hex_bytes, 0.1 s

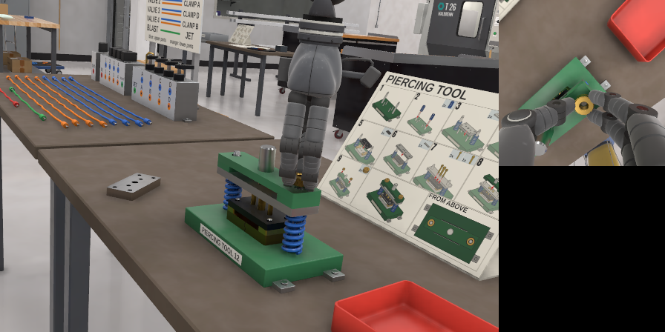R 96 208 757, 0 100 0, -22 0 -98, 17, tips 0 -21 176, 15 19 178, -15 19 177. Base. Camera 360, 3 27 96, 99 -10 0

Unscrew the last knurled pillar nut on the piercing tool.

7F88048008088005B0FB88008008008007F37F8800800800800800800
